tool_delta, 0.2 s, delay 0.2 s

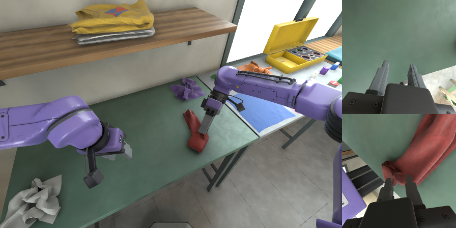R 128 477 347, -37 74 -56, 40 67 62, 27. L -149 406 208, 14 97 20, 99 -15 4, 41. Base. Head 0 48. Camera 518, 0 74 67, 100 0 0

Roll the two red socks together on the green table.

R500501500 L503516504499499492500 B500500500
